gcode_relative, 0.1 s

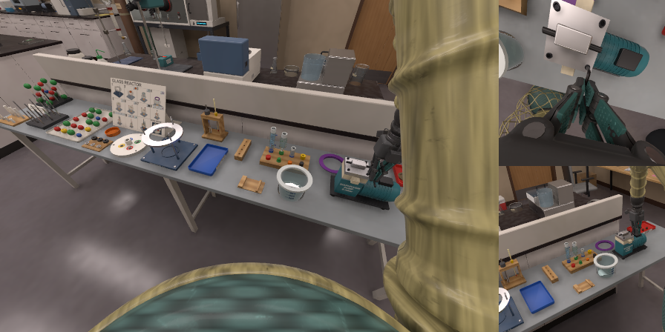R 563 -452 205, -5 0 -100, -32 -95 2, 4. Base. Head 0 46. Camera 131 0 692, 70 0 -72, 0 -100 0

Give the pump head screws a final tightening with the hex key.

G91 G1 X0.0 Y0.0 Z1.9 A0.0 B0.0 C0.0 S0.0
